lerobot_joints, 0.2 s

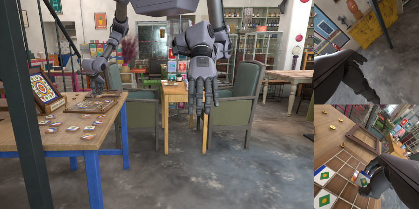R joints -53 43 105 24 -80 167, 21 -544 870, 7 4 -100, -85 -51 -8, 43, tips 15 17 124, 23 75 126, 5 76 125, -12 43 56, -28 40 51. L joints -33 0 133 -19 -68 32, 280 320 1005, 0 0 -100, -86 -50 0, 96, tips 15 12 123, 26 -105 124, 5 -106 125, -16 -106 122, -40 -102 103. Torso joints 640. Base. Camera 783 589 1162, -75 -61 -27, -63 78 -1
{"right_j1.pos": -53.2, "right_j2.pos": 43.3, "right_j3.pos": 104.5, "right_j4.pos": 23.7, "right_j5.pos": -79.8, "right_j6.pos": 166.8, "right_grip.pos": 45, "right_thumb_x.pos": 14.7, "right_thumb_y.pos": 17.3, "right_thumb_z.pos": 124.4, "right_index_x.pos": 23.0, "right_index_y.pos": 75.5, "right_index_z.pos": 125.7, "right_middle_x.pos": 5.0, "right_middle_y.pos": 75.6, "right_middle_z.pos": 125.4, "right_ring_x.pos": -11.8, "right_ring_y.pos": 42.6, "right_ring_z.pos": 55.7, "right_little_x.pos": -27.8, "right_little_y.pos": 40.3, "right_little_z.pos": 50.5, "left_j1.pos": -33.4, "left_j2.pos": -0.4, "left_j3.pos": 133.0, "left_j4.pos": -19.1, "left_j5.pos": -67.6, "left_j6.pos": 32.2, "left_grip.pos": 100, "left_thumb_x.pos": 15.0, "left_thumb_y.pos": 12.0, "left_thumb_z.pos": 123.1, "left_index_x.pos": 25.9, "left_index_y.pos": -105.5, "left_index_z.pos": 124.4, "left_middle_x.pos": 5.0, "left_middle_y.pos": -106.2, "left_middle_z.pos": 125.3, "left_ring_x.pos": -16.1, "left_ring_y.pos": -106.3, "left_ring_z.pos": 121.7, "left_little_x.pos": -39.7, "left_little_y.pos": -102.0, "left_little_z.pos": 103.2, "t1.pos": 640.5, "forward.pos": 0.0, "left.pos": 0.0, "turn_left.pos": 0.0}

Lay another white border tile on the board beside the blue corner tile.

{"right_j1.pos": -54.3, "right_j2.pos": 42.0, "right_j3.pos": 94.4, "right_j4.pos": 23.6, "right_j5.pos": -68.7, "right_j6.pos": 162.6, "right_grip.pos": 30, "right_thumb_x.pos": 15.9, "right_thumb_y.pos": 32.2, "right_thumb_z.pos": 122.3, "right_index_x.pos": 22.1, "right_index_y.pos": 67.3, "right_index_z.pos": 124.6, "right_middle_x.pos": 5.0, "right_middle_y.pos": 68.5, "right_middle_z.pos": 123.8, "right_ring_x.pos": -11.6, "right_ring_y.pos": 42.3, "right_ring_z.pos": 55.9, "right_little_x.pos": -27.5, "right_little_y.pos": 40.0, "right_little_z.pos": 50.7, "left_j1.pos": -33.3, "left_j2.pos": -0.4, "left_j3.pos": 132.9, "left_j4.pos": -19.2, "left_j5.pos": -67.5, "left_j6.pos": 32.2, "left_grip.pos": 100, "left_thumb_x.pos": 15.0, "left_thumb_y.pos": 12.0, "left_thumb_z.pos": 123.1, "left_index_x.pos": 25.9, "left_index_y.pos": -105.4, "left_index_z.pos": 124.4, "left_middle_x.pos": 5.0, "left_middle_y.pos": -106.2, "left_middle_z.pos": 125.3, "left_ring_x.pos": -16.1, "left_ring_y.pos": -106.3, "left_ring_z.pos": 121.7, "left_little_x.pos": -39.7, "left_little_y.pos": -102.0, "left_little_z.pos": 103.2, "t1.pos": 640.5, "forward.pos": -0.1, "left.pos": -0.1, "turn_left.pos": 0.0}
